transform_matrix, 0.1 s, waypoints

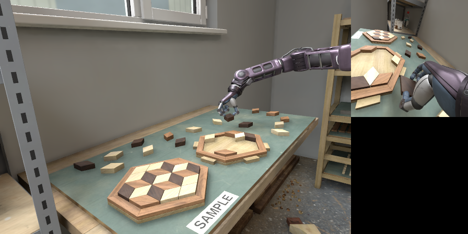R 492 -336 82, -15 41 -90, 93 36 0, 20, tips 13 16 91, 14 61 92, 5 37 53, -9 36 47, -18 35 43. Base. Camera 536 667 359, 18 -95 -26, -98 -18 -5
matrix: -0.321 0.935 -0.153 0.492 0.840 0.356 0.409 -0.336 0.437 0.002 -0.900 0.082; gripper: 0.020; thumb: 0.013 0.016 0.091; index: 0.014 0.061 0.092; middle: 0.005 0.037 0.053; ring: -0.009 0.036 0.047; little: -0.018 0.035 0.043
base: 0.000 0.000 0.000

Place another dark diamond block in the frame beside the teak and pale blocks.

matrix: -0.634 0.707 -0.314 0.495 0.633 0.707 0.316 -0.250 0.445 0.002 -0.895 0.078; gripper: 0.005; thumb: 0.014 0.020 0.090; index: 0.015 0.056 0.090; middle: 0.005 0.038 0.052
